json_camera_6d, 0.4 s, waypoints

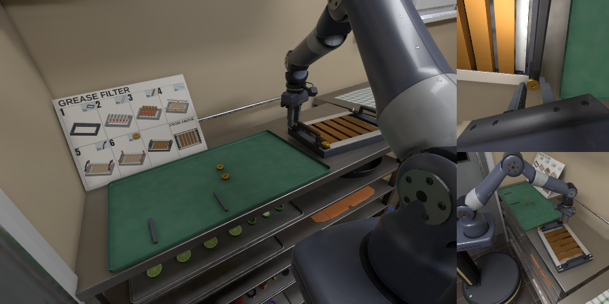R 255 -119 836, 10 85 53, -75 41 -52, 29. Base. Camera 417, -10 -85 -52
{"arm": {"position": [0.255, -0.119, 0.836], "rotation": [0.658, 0.339, -0.672, -0.746, 0.414, -0.522], "gripper": 0.029}, "base": [0.000, 0.000, 0.000]}

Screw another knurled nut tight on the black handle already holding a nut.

{"arm": {"position": [0.255, -0.119, 0.836], "rotation": [0.994, -0.102, -0.026, 0.031, 0.522, -0.852], "gripper": 0.029}, "base": [0.000, 0.000, 0.000]}
